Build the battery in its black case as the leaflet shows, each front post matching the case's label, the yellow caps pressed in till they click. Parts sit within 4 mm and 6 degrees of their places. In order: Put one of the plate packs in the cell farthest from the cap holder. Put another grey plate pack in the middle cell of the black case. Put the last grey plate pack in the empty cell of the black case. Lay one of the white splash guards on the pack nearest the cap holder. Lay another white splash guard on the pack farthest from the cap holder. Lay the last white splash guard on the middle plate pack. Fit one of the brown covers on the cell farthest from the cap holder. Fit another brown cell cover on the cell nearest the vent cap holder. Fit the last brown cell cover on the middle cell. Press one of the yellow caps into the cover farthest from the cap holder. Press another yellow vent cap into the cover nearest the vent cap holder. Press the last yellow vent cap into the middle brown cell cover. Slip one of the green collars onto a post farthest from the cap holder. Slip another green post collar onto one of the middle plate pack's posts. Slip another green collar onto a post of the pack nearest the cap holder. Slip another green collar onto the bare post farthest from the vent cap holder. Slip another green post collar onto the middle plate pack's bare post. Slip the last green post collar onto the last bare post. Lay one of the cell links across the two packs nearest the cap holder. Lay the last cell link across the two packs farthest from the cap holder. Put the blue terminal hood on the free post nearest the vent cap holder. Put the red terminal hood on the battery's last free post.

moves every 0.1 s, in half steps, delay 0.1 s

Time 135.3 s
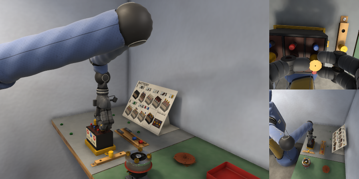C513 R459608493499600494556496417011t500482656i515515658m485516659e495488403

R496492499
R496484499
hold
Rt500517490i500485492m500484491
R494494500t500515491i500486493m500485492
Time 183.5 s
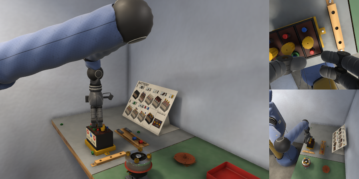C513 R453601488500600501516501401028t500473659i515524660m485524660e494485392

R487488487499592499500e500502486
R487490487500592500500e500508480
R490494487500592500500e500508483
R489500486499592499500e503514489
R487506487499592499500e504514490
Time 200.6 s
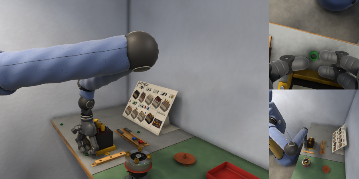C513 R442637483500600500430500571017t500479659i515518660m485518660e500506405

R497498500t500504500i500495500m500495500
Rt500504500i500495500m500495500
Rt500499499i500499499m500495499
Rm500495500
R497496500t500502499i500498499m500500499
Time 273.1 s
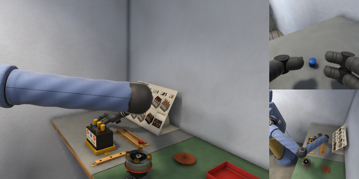C513 R441625548413547515516500599036t500470658i515528660m485529660e499548426

R492482500498498475500e503456509
R489486500498498463500e503442509
R486496500496496453500e501438521
R486502500496494448500
R486500503496492445500
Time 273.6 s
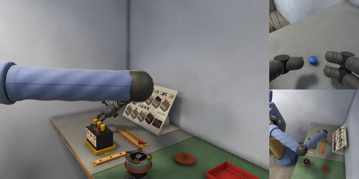C513 R439624548430570512514497599036t500470658i515528660m485529660e500538428

R484504501495492446500
R484504501495492446500
R486506500494494445500
R484504501494492445500e472436583
R486504503492492449500e462414593
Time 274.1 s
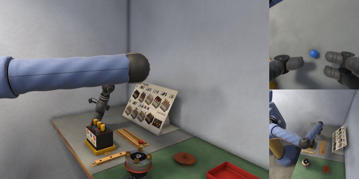C513 R438627548470595505506496600036t500470658i515528660m485529660e497523440

R486502503492494455500e456414593
R490502501495496466500e461442574
R493500498496496479500e471460551
R497500497497498489500
hold
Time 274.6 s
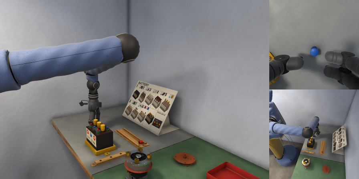C513 R436628548499600500501500600036t500470658i515528660m485529660e488505460

hold
hold
hold
hold
hold
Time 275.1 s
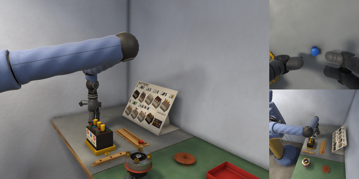C513 R436628549500600500501500600036t500470658i515528660m485529660e487504461

hold
R496498499
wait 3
R497508503t500505500i500495500m500495500
R497520503
R497532503m500495500
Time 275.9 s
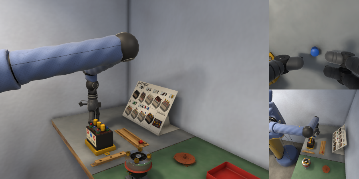C513 R436629549500600500501500600034t500471659i515527660m485528660e487505462

R496534501t500503500i500495500m500495500
R497528500i500496500m500495500
R497518500t500503500i500496500m500495500
R497508500t500503500i500495500m500495500
R496502499t500504500m500495500
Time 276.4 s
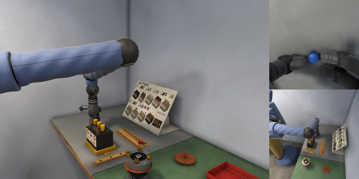C513 R436636549500600500501500600021t500476659i515520660m485520660e487510463

Rt500504500i500496500m500495500
Rt500504500i500495500m500495500
Rt500499500i500500501m500495500
Ri500501500m500495500
Rm500495500
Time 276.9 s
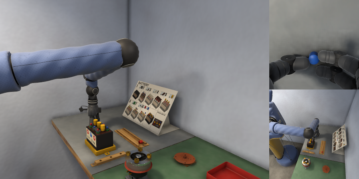C513 R436637549500600500501500600011t500480659i515516660m485513660e487510463

Rt500501500i500499500m500500499
R497496500t500504499i500497499m500500499
R497494500t500505498i500496499m500499499
R497486500e500492497
R497480500i500496499e502486493
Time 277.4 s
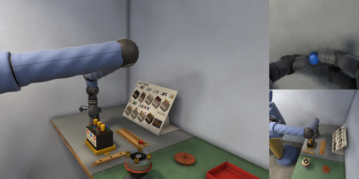C513 R436637549500600500501500600009t500481659i515516660m485510659e487510463

R497474500
R499472501i500495498
R499480501
hold
hold
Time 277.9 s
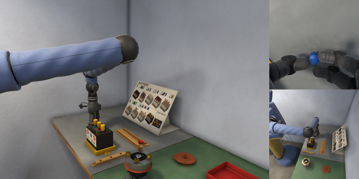C513 R436632549500600500501500600008t500482658i515516661m485508659e487507462

hold
hold
R502484490
R509468477500502500500
R522440459500504500500
R530418442500506500500e521454424
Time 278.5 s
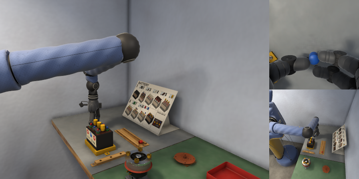C513 R437628546500600500502500600008t500482658i515516661m485508659e488505460

R536400431500506500500e521444407
R541398424500506500500e520448397
R546410416499506501500e520462389
R551428406497508500500e521474379
R558454393497508500500e520492372
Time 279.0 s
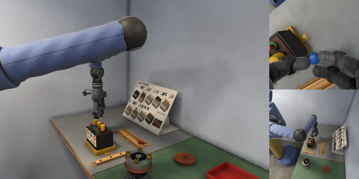C513 R449604527500600501507499600008t500482658i515516661m485508659e493492435

R562476389497508500500e517500366
R559498392497508500500e504486378
R551510406497508500500e494468397
R533514434499506499500e494480431
R519512462499504499500e499500459
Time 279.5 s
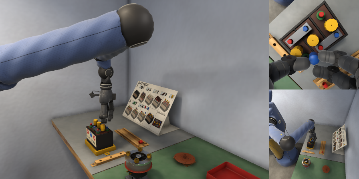C513 R464602500500600500515500599008t500482658i515516661m485508659e495488403

R506508486
R500502497
hold
hold
hold
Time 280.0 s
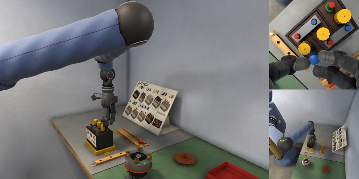C513 R466604497500600500516500599008t500482658i515516661m485508659e495487398

hold
R500498500
R501502501
R501504501t500502500i500495497
R499506501
R497506500
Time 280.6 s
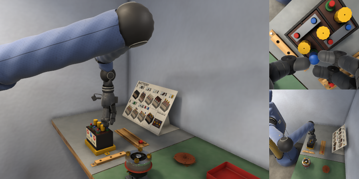C513 R467605497500600500516500599008t500482658i515516660m485508659e495488398

R496508499
R496512499
R497514500
R497508500
hold
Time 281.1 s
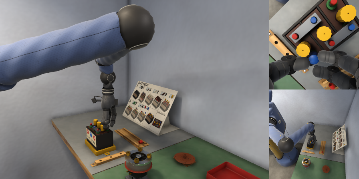C513 R467608497500600500516500599008t500481659i515515660m485508659e496490399

hold
hold
hold
hold
R499496501
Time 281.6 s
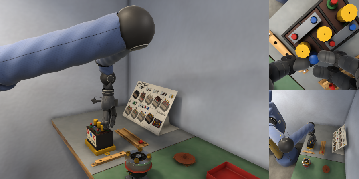C513 R467608497500600500516500599008t500481659i515515660m485508659e496490399

hold
R497496500
hold
hold
Rt500502499i500498499
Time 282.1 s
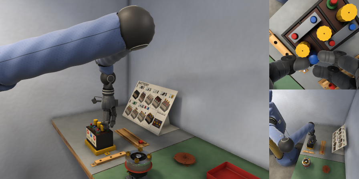C513 R467608497500600500516500599008t500481659i515515660m485508659e496490399

Rt500501500i500499500
Rt500498500i500502500m500502500
Rt500497500i500503500m500503500
Rt500496500i500504500m500505500
Rt500492500i500508500m500513501
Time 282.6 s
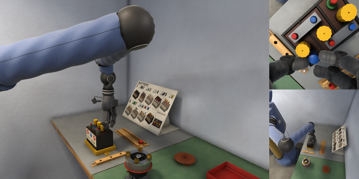C513 R467608497500600500516500599013t500479659i515517660m485510659e496490399

Ri500508500m500515501
hold
Rt500499499m500507500
Rm500503500
hold
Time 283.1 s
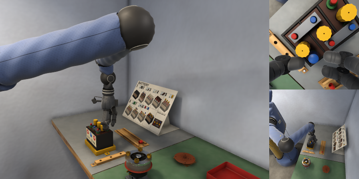C513 R467608497500600500516500599032t500472658i515526660m485526660e496490399

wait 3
R497492500
R497486500500498500500
R501480501500488500500
R508474503500472500500e496488493
R517474506500450500500e496486493
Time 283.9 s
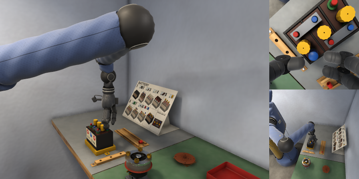C513 R467606497500600500510500600032t500472658i515526660m485526660e496489398

R527480507500428500500e497488494
R532488510501416501500e497494500
R532496510501414501500e497496503
R532500510500412500500e499498504
R534504509500412500500e500500506
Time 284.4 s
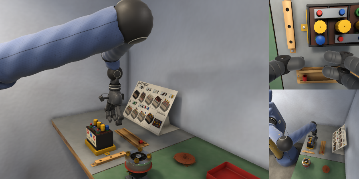C513 R475603500499600500446500584032t500472658i515526660m485526660e494485398

R534508509500410500500e501500507
R534510509501410499500e501500507
R532512510501410499500e500500508
R532518510501410499500e500502511
R535520510500408500500e501502513
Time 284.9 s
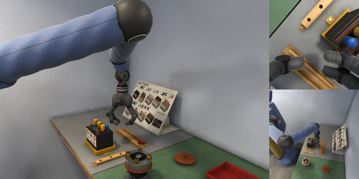C513 R485606502500600500402500518032t500472658i515526660m485526660e494484400

R535522510501408501500e501502516
R535522510501408501500e501502516
R535524510501406499500e501502518
R535524510501406499500e501502518
R535524510501408499500e500500520
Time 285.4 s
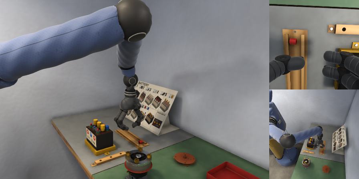C513 R495613505500600499421499439032t500472658i515526660m485526660e494484405

R534524509503408500500e498498521
R535522510503408500500
R537522509500406500500
R535524508500406500500
R534522512503408500500
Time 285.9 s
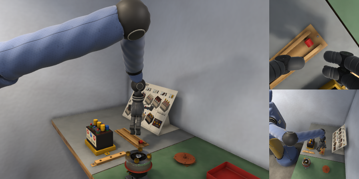C513 R505620508499600499492499400032t500472658i515526660m485526660e493483411

R531522509503414500500e510530510
R527516507501426499500e518554499
R520512503501448499500e520558492
R511506503501470499500e514544492
R503500503501486499500e507524499
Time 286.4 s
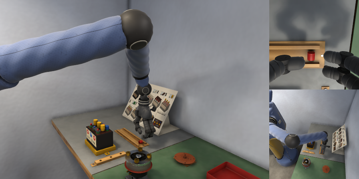C513 R513625510500600500553500415032t500472658i515526660m485526660e496490413

hold
hold
hold
R493508504500508500500t500506500i500495499m500495500e508532503
R489520508500516500500e513550504
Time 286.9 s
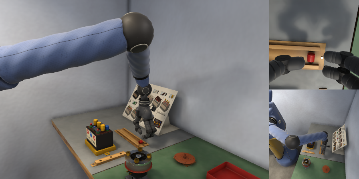C513 R513626511500600500555500417031t500472658i515526660m485526660e496492412

R491530506i500495500m500495500e514560503
R496530501t500503500i500495500m500495500e513558499
R496528499500502500500i500495500m500495500e510546499
R497522500t500502500i500495500m500495500
R497510500t500503500i500495500m500495500
